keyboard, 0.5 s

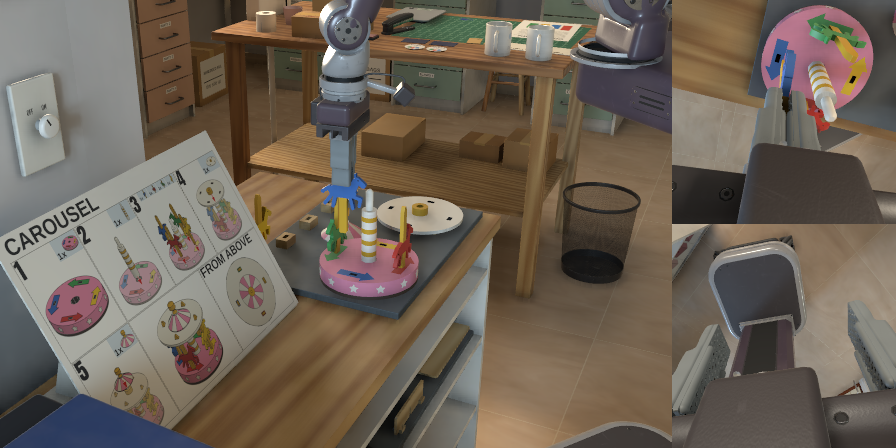R 602 434 1600, 0 100 0, 88 0 47, 94. L 9 459 1162, -1 100 0, 35 0 94, 5. Base. Camera 1422, 0 42 91, 100 1 0

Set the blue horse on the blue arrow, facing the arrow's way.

L> d11 f49 s8 e4 x5
